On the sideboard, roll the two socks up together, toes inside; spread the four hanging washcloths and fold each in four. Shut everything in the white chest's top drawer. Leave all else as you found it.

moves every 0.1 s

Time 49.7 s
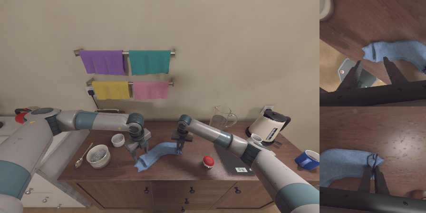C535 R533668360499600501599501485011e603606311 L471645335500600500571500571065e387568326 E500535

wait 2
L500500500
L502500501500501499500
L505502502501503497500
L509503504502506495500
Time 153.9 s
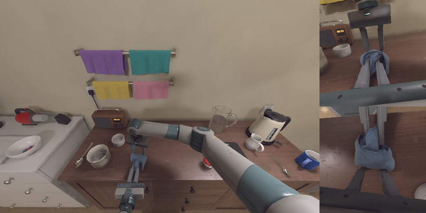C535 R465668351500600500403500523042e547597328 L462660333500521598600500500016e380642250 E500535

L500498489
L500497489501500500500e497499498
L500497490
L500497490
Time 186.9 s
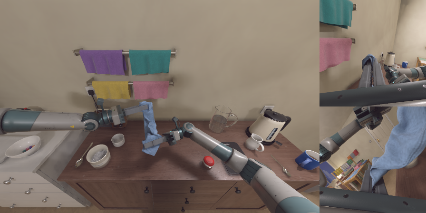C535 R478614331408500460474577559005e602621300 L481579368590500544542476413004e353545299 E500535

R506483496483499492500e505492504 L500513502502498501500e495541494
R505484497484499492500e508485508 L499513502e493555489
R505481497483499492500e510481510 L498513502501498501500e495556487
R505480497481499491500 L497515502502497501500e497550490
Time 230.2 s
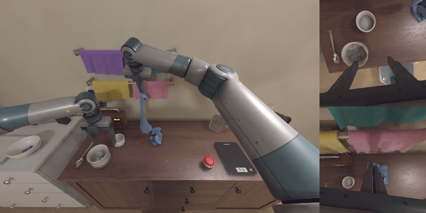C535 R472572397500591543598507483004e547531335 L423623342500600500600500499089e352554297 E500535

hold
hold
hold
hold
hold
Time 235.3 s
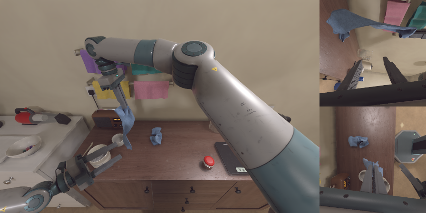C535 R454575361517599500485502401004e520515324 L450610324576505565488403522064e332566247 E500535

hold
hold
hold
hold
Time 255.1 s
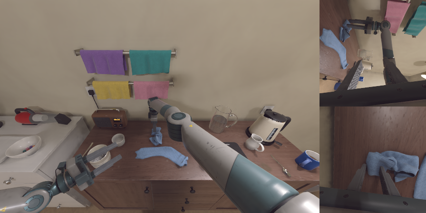C535 R489664406500600500499500400040e519577328 L450610323576505565488403522064e332566247 E500535

R503499496500500500497
hold
R502500496500500500497
hold
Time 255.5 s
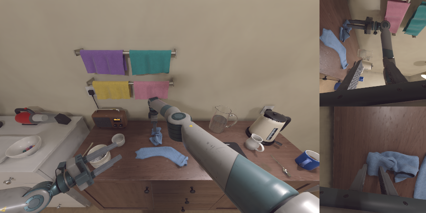C535 R489665406500600500499500400034e519577328 L450610323576505565488403522064e332566247 E500535

R502500496500500500497
hold
R502499496500500500497
R502499496
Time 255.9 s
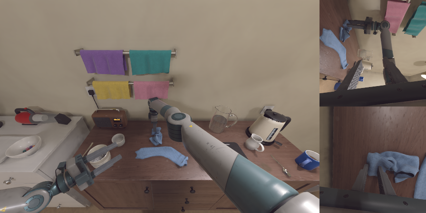C535 R489665406500600500499500400028e519577328 L450610323576505565488403522064e332566247 E500535

R502500496500500500497
hold
R502499496500500500497
R502499496
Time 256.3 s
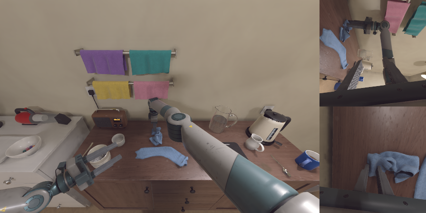C535 R489665405500600500499500400022e519577328 L450610323576505565488403522064e332566247 E500535

R502499496500500500497
hold
R502498497500500500497
hold
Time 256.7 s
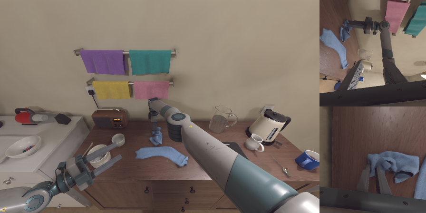C535 R489666405500600500499500400017e519578328 L450610323576505565488403522064e332566247 E500535

R502498497500500500497
hold
R502498496500500500497
hold
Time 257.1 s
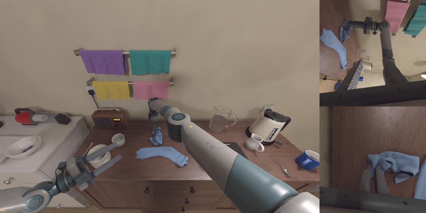C535 R489665405500600500499500400011e519578328 L450610323576505565488403522064e332566247 E500535

R502499496500500500497
hold
R502499497500500500497
R502498497
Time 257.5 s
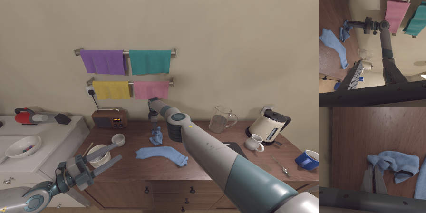C535 R489665405500600500499500400005e519578328 L450610323576505565488403522064e332566248 E500535

hold
hold
hold
R502498496500500500508
hold
R502498496500500500508
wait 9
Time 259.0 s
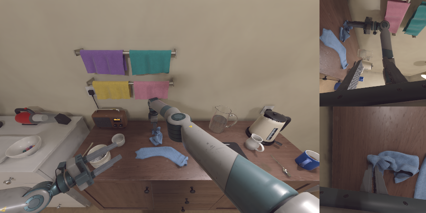C535 R489665405501600500499500400006e519577328 L450610323576505565488403522064e332566247 E500535

hold
hold
R502499497
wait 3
R501494496501500500504e524496511
R501490494e542492516
R503487492501500501500e546490517
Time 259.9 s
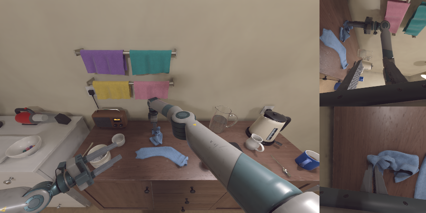C535 R489664405502600501499501400005e527576331 L450610323576505565487403522064e332565248 E500535

R503482488501500502500
R502473485502501502500
R501467482503500501500
R501464481503500501500
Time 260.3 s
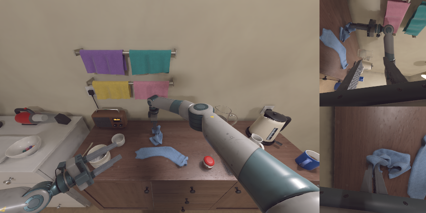C535 R489656401500600504499504400005e545569336 L450610323576505565488403522064e332565247 E500535

R501463481503500500500
R500462482503501500500
R498462482e514474503
R496463482500500499500e505475502
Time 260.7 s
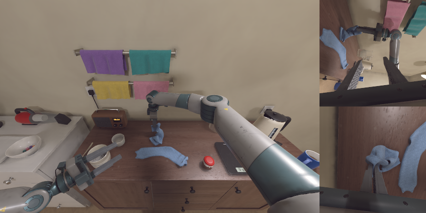C535 R489643395500600508498508400005e555560338 L450610323576505565488403522064e332565247 E500535

R495463483498500497500e494476501
R493463484497500496500e489479499
R492462484497500496500e487479499
R492463484498500496500e486479499
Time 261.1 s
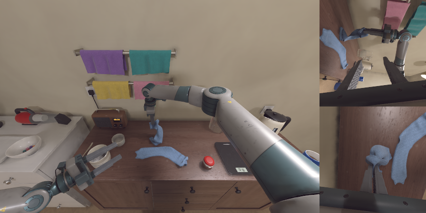C535 R486630389504600506499506400005e554551338 L450610323576505565488403522064e332565247 E500535

R492463484498500496500e483478499
R491463484497500496500
R491463485497500496500e481475496
R491463484497500496500e481474495
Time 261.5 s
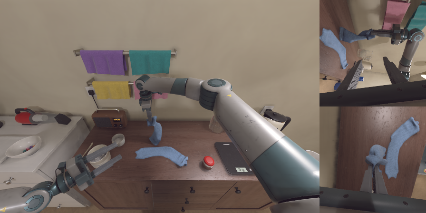C535 R482617384509600503499503400005e549543337 L450610323576505565488403522064e332566248 E500535

R491463484498500496500
R491463484498501496500
R489464484
R487465484499500498500
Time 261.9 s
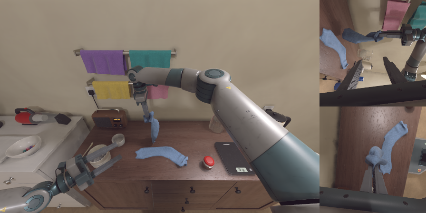C535 R479604379513599500498500400005e544534336 L450610324576505565488403522064e332566248 E500535

R486466484
R485466484
R484466484500500499500e480480491
R484467484
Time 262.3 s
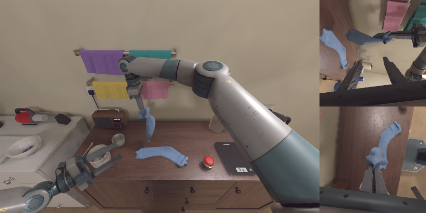C535 R473592373514599500499500400005e539527333 L450610324576505565488403522064e332566248 E500535

R484466484500500499500
R485466484500500499500
R485466484
R485466484500500499500e476479487
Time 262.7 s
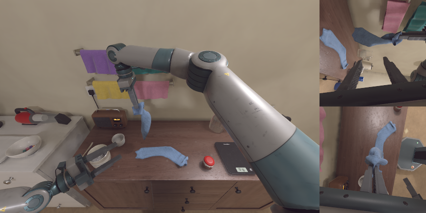C535 R466580368516599500499500400005e532520330 L450610324576505565488403522064e332565247 E500535

R486470486e477478486
R489476488500500499500e480478485
R493484492e485485489
Re490492493
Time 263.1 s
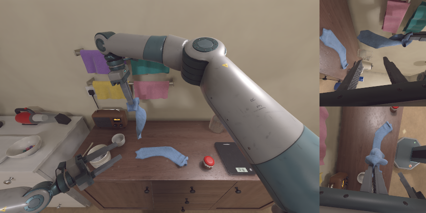C535 R462571365517599500499500400005e526512325 L450610324576505565487403522064e332566248 E500535

hold
hold
R502499498
hold
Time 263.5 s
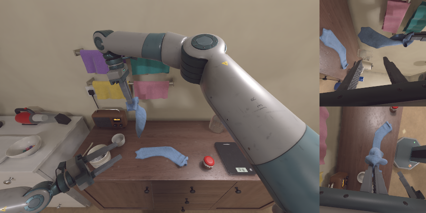C535 R461570364517599500499500400005e526511324 L450610324576505565488403522064e332566248 E500535

hold
hold
hold
hold
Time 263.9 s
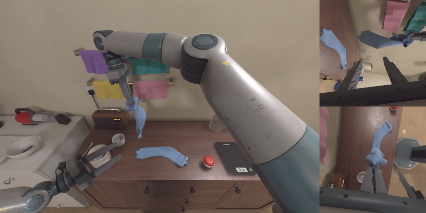C535 R461570364517599500499500400005e526511325 L450610324576505565488403522064e332566248 E500535

hold
hold
R502499498
hold
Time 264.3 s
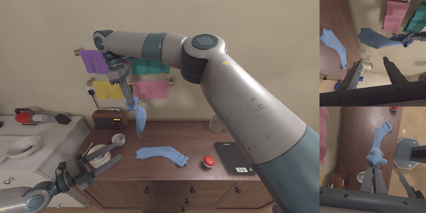C535 R461570364517599500499500400005e526511325 L450610324576505565488403522064e332566248 E500535

hold
hold
hold
hold
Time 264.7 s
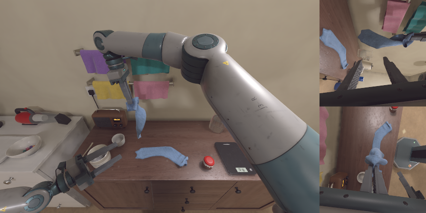C535 R462570364517599500499500400005e526511325 L450610324576505565488403522064e332566248 E500535

hold
hold
hold
hold
